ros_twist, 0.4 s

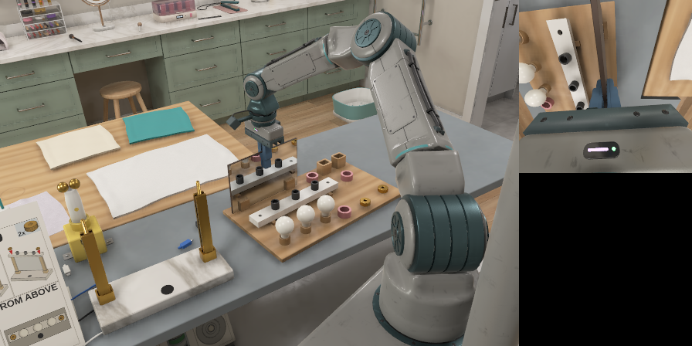R 632 -210 128, 1 0 -100, 99 -15 1, 5. Camera -158 560 759, 62 -59 -51, -71 -70 -5

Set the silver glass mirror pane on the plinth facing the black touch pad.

twist: {linear: {x: 0.002, y: -0.001, z: 0.107}, angular: {x: 0.00, y: 0.00, z: -0.01}}
gripper: {position: 0.000}
